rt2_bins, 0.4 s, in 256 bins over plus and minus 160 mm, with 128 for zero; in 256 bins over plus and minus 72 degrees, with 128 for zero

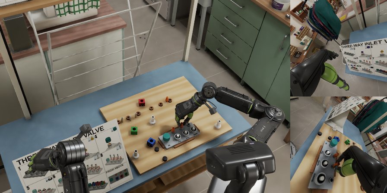R 316 -433 74, 3 4 -100, 76 64 5, 1, tips 15 35 124, 16 57 126, 6 44 65, -10 42 58, -21 41 53. L 567 163 371, 0 0 -100, -100 0 0, 96, tips 15 12 123, 21 -106 124, 4 -106 125, -13 -107 122, -28 -104 102. Base. Camera 112 527 1287, 26 -63 -73, -91 -42 3

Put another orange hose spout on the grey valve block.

0 129 128 121 128 128 128 255 128 128 128 128 128 128 128 128 128 128 128 128 128 128 128 128 128 128 128 128 128 0 128 128 128 128 128 128 128 128 128 128 128 128 128 128 128 128 128 128
